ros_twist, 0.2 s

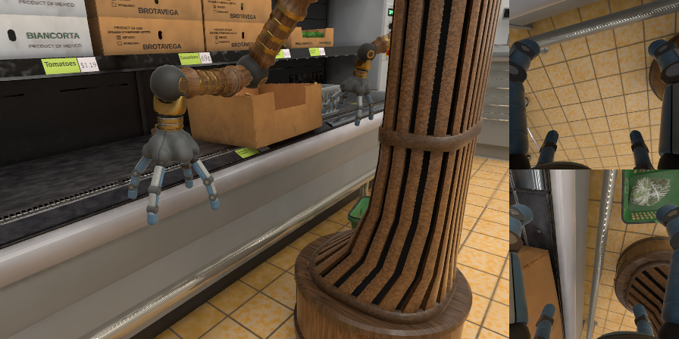R 366 -415 745, 24 4 -97, -74 65 -16, 195, tips 0 -118 174, 118 0 174, 0 118 174, -118 0 174. L 294 624 702, 6 5 -100, 51 -86 -1, 195, tips 0 110 179, 110 0 179, 0 -110 179, -110 0 179. Camera -405 1072 1052, 64 -69 -33, -74 -67 -3

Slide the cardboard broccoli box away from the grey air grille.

right_twist: {linear: {x: -0.014, y: 0.238, z: -0.002}, angular: {x: -0.02, y: 0.11, z: -0.04}}
right_gripper: {position: 0.195}
right_thumb: {thumb_x: 0.000, thumb_y: 0.000, thumb_z: 0.000}
right_index: {index_x: 0.000, index_y: 0.000, index_z: 0.000}
right_middle: {middle_x: 0.000, middle_y: 0.000, middle_z: 0.000}
right_ring: {ring_x: 0.000, ring_y: 0.000, ring_z: 0.000}
left_twist: {linear: {x: 0.002, y: 0.000, z: -0.001}, angular: {x: 0.00, y: 0.00, z: 0.00}}
left_gripper: {position: 0.195}
left_thumb: {thumb_x: 0.000, thumb_y: 0.000, thumb_z: 0.000}
left_index: {index_x: 0.000, index_y: 0.000, index_z: 0.000}
left_middle: {middle_x: 0.000, middle_y: 0.000, middle_z: 0.000}
left_ring: {ring_x: 0.000, ring_y: 0.000, ring_z: 0.000}
